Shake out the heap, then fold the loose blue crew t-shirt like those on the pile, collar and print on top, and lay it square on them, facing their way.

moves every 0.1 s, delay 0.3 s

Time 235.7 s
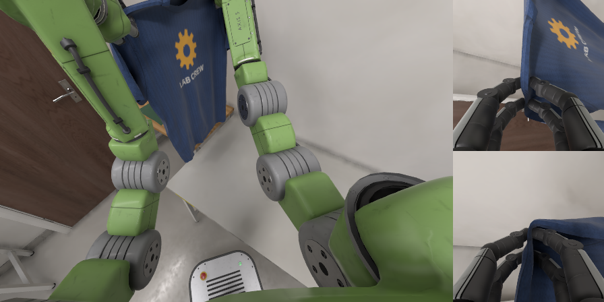C552 R493525447483524596529594481000t518498647i518510647m482505647r482494645e522558330 L441525364479535591539589475000t519506648i518491648m482491649r482506647e454580296 E485552

R505513496500501498500 L502511495500501498500
R508521495499501497500 L505518493499501496500
R511523492499501497500 L508523491498501495500
R514525490499501497500 L511524488498501495500
R517523489499501497500 L514521487498501495500
R519521487498501496500 L517520486498501495500
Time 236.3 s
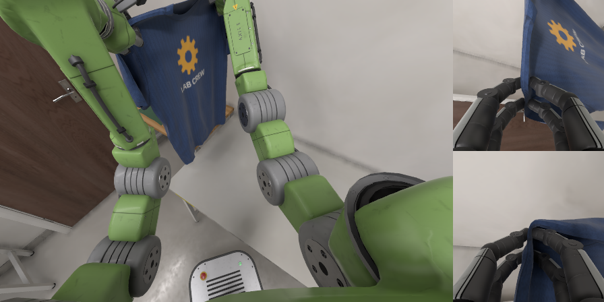C552 R496533446485526595532593480000t518498647i518510647m482505647r482494645e523566329 L443533362482537591543586473000t519506648i518491648m482491649r482506647e454585293 E485552

R521519486498501496500 L520519485498501495500
R523519485498501496500 L521518484497501495500
R523518485498501496500 L522517484497501495500
R524518485498501496500 L523518484498501495500
R524518485498501496500 L523518484498501495500
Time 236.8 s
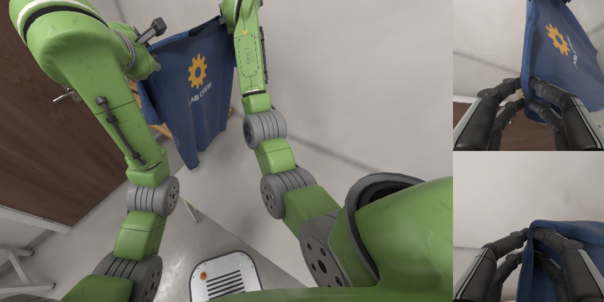C552 R505543440487529595537590478000t518498647i518510647m482505647r482494645e526577327 L451543356486541590549582470000t519506648i518492648m482491649r482506647e458592287 E485552

R523519485497501496500 L522518484497501495500
R522519485498501496500 L521518484497501495500e507512479
R521520485498501497500 L520520485497501496500e506512478
R520520486498501497500 L519520486497501496500
R520520487498500497500 L519520486497500496500
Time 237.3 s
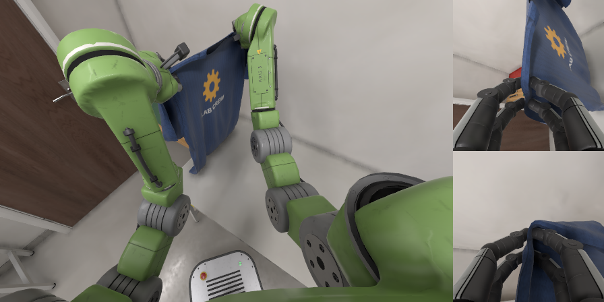C552 R518554432490533594543586474000t518498647i518510647m482505647r482494645e533590321 L464554348492546588556575466000t519506648i518492648m482491649r482506647e465600277 E485552

R520521487498500497500 L519520486497500495500
R520521487 L519521486497500495500
R519521487499501497500 L519520486497500496500i500546464
R519521486499501497500 L518520486497500496500
R519521486498500497500 L518521486498500496500
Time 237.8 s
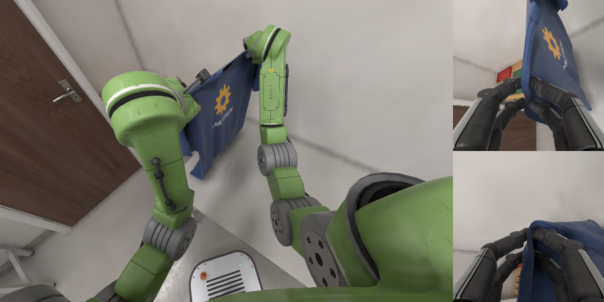C552 R528566426491536593546584471000t518498647i518510647m482505647r482494645e539599316 L475565342496551586561569462000t519506648i518492648m482491649r482506647e469607268 E485552

R520521487498500497500 L518521486498500495500
R519521487498500497500 L518521486497500495500
R519522487498501497500 L518521486497501496500
R519522487499501497500e504507493 L518521486497501496500e501513488
R519522487499500497500e508513483 L518522486497500495500
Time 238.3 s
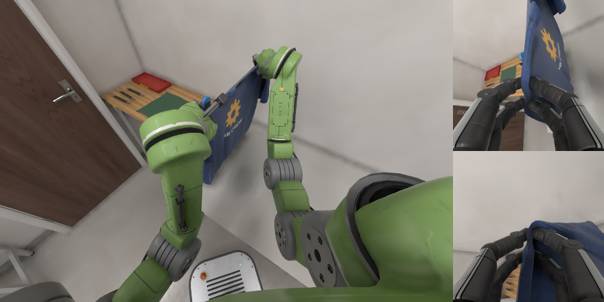C552 R539577420494539592550581469000t518498647i518510647m482505647r482494645e544608309 L485577336499555583566563459000t519506648i518492648m482491649r482506647e470614259 E485552

R518522487499500497500 L517522487497500495500
R518522487 L517522487497500496500
R518522487499501497500 L517522486497500496500
R518523487498500497500 L518522486497500495500
R518522487498500497500 L517523487497500496500
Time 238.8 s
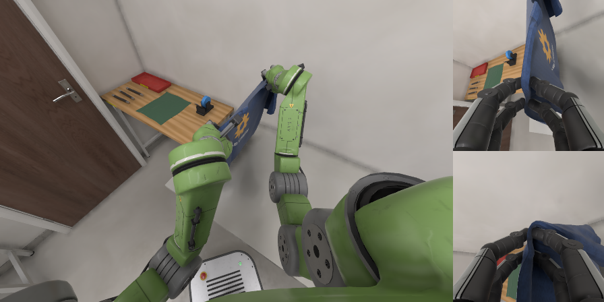C552 R547587414495542591553578467000t518498647i518510647m482505647r482494645e547614302 L494587330503559581570556456000t519506648i518492648m482491649r482506647e471619254 E485552

R518523488498500497500 L517523487497501496500
R517522488499501497500 L516522487497501496500
R514518490499501498500 L513518489498500496500
R510513492 L509513492499500497500
R505506496500500499500 L504507495
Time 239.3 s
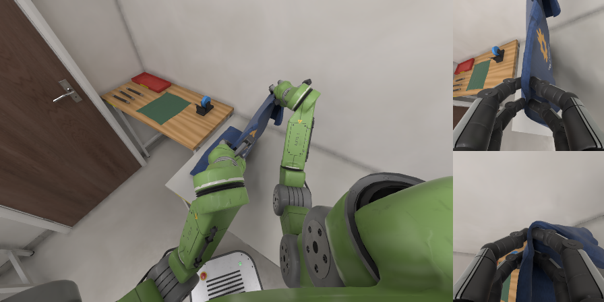C552 R558601408498545590557574465000t518498647i518510647m482505647r482494645e551622293 L505601323508563577574548453000t519507648i518492648m482491649r482506647e468625246 E485552

R501502498
hold
hold
hold
hold
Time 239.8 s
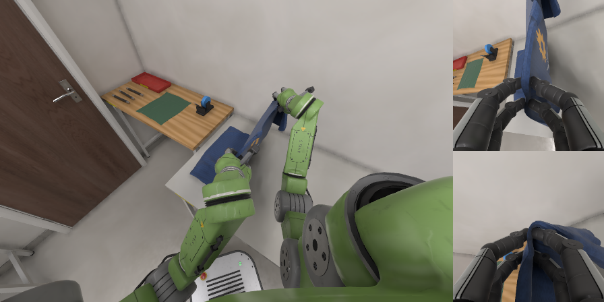C552 R561605406498545589558573464000t518498647i518510647m482505647r482494645e552624290 L507605322509564576575546453000t519507648i518492648m482491649r482507647e467627244 E485552

hold
R499499499 L499499499
R498499500 L498499499 B499499500
R497499501 L497499500 B498498500
R497499501 L497499500 B498498500
